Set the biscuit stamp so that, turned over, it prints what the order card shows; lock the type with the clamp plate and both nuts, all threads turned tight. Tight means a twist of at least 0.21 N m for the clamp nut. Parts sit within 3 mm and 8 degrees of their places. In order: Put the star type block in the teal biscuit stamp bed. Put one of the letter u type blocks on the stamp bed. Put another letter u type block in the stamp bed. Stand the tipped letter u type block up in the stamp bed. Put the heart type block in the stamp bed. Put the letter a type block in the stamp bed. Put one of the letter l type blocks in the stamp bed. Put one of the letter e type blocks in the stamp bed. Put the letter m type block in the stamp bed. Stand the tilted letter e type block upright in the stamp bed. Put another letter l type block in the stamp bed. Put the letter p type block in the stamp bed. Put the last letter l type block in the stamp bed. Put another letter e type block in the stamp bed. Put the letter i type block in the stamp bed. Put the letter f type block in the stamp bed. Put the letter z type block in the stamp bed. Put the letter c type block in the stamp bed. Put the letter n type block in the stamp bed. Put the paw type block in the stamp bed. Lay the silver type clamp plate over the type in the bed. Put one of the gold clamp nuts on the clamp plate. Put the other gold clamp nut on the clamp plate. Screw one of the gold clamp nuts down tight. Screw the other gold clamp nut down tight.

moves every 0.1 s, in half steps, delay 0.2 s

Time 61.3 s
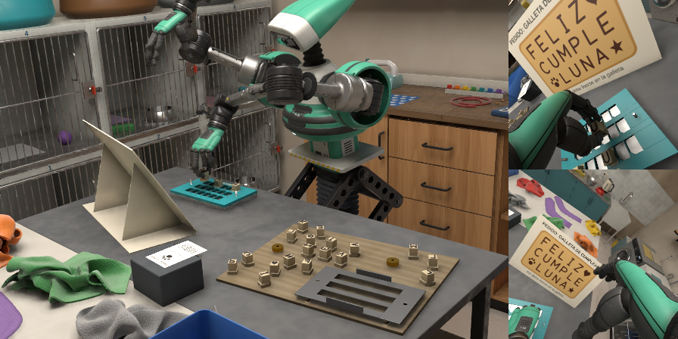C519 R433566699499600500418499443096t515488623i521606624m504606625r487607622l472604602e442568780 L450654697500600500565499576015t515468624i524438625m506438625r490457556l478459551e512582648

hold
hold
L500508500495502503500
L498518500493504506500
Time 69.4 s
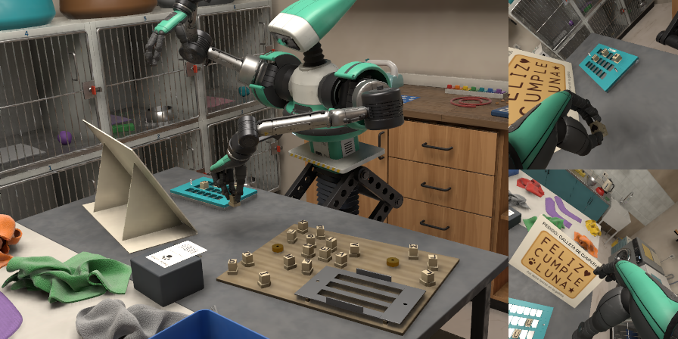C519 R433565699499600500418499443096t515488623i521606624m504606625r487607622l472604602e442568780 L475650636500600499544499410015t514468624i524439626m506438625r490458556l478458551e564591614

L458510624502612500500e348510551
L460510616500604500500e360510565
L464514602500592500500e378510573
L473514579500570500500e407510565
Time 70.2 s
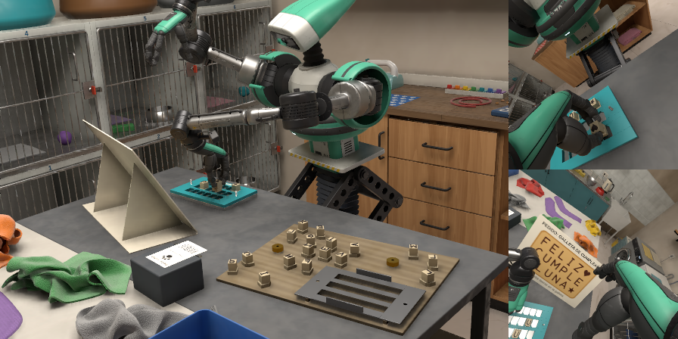C519 R433566699499600500418499443096t515488623i521606624m504606625r487607622l472604602e442568780 L462655673500600500435500424015t514468624i524439626m506438625r490458556l478458551e521595634

hold
hold
L500510498503494495500
L499522496506488490500
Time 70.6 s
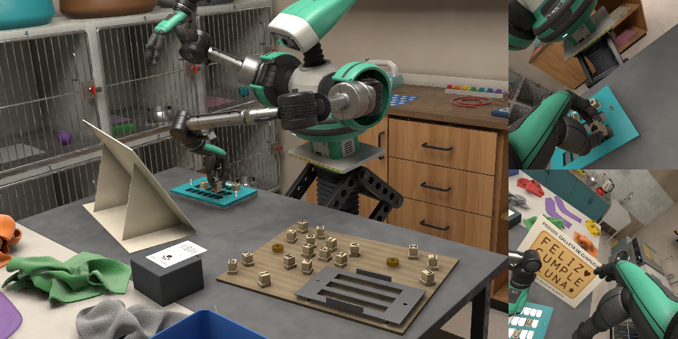C519 R433566699499600500418499443096t515488623i521606624m504606625r487607622l472604602e442568780 L462655673500600500435500424015t514468624i524439626m506438625r490458556l478458551e521595634

L499528496
L500526498
L500522502
L502518501
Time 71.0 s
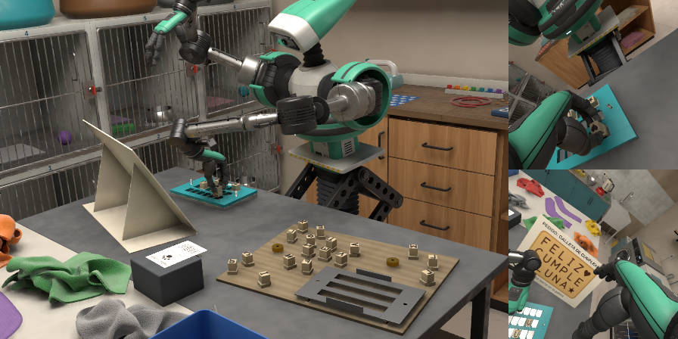C519 R433566699499600500418499443096t515488623i521606624m504606625r487607622l472604602e442568780 L462659672504600503439505421015t514468624i524439626m506438625r490458556l478458551e520598635

hold
hold
L500500500
hold
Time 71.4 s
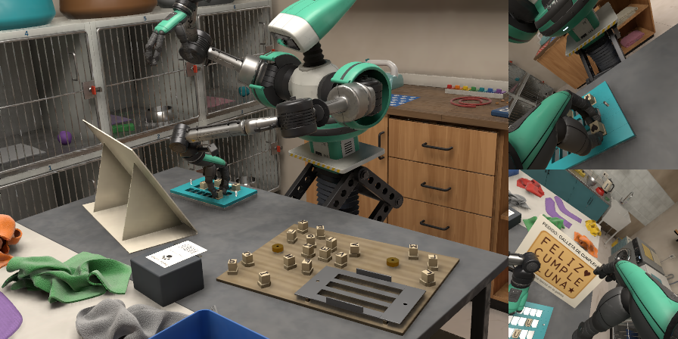C519 R433566699499600500418499443096t515488623i521606624m504606625r487607622l472604602e442568780 L462662673504600503439505421015t514468624i524439626m506438625r490458556l478458551e520600635

hold
L500502500t501492498i499505499m500503499
L500504500t500499500i500501500m500501500
L500504500500502498500t500501500i500499500m500499500
L500500500t500502500i500498500m500498500
L500500500500500500500t500502500
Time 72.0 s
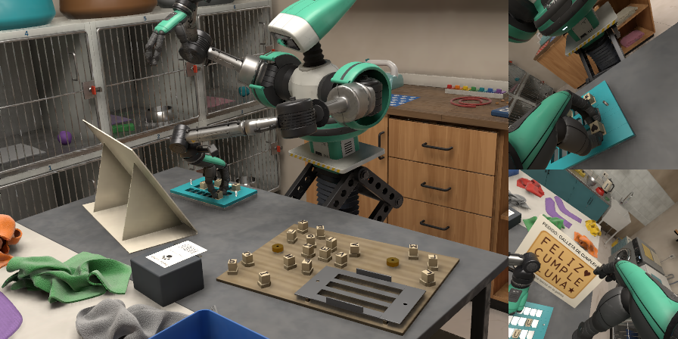C519 R433566699499600500418499443096t515488623i521606624m504606625r487607622l472604602e442568780 L462662673504600503439505421018t514469624i524438626m506436625r490458556l478458551e520600635

L500496500t500503500i500497500m500497500
L502482500500498500500
L503466497500498500500t500501500i500497500m500499500r500501501l500501501e507480494
L513448486500490500500t501504500i500495500m500497500r500501504l500500503e524470479
